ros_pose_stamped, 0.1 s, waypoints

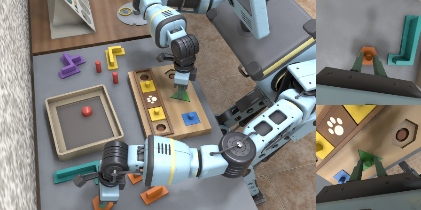R 377 -5 48, 0 1 -100, -50 -87 -1, 34. L 744 307 34, 26 -6 -96, -19 -98 1, 29. Base. Camera 757 838 1022, -21 -63 -75, -95 32 0
right_pose: {position: {x: 0.3770, y: -0.0047, z: 0.0480}, orientation: {x: -0.966, y: 0.258, z: 0.000, w: 0.003}}
right_gripper: {position: 0.0336}
left_pose: {position: {x: 0.7439, y: 0.3074, z: 0.0344}, orientation: {x: 0.987, y: -0.093, z: 0.132, w: 0.018}}
left_gripper: {position: 0.0287}
base: {forward: 0.0000, left: 0.0000, turn_left: 0.000}

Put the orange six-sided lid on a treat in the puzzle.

right_pose: {position: {x: 0.3770, y: -0.0048, z: 0.0481}, orientation: {x: -0.966, y: 0.257, z: -0.001, w: 0.003}}
left_pose: {position: {x: 0.7448, y: 0.3065, z: 0.0297}, orientation: {x: 0.987, y: -0.093, z: 0.127, w: 0.019}}
base: {forward: 0.0005, left: 0.0000, turn_left: 0.001}
